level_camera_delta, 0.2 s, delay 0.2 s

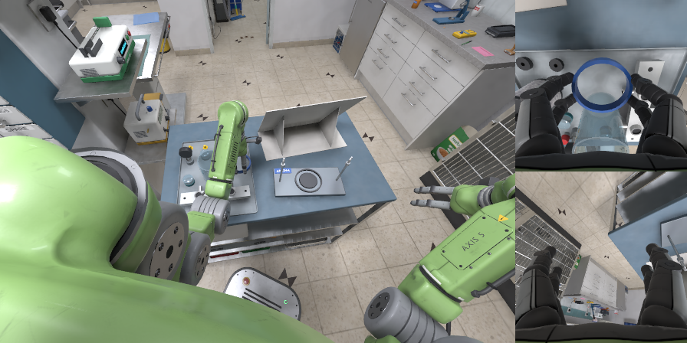R 509 488 204, 31 90 31, -89 15 44, 126, tips 18 -74 147, 18 74 147, -18 74 147, -18 -74 147. L -75 667 477, 0 100 0, 9 0 -100, 79, tips 19 49 147, 18 -46 146, -18 -46 146, -18 49 146. Base. Head 24 57. Camera 769, 0 84 54, 100 0 0

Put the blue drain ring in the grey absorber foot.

R500500500t500500500r500500500 L537438460500513500485t500488499i500521498m500521498r500477498 B500500500
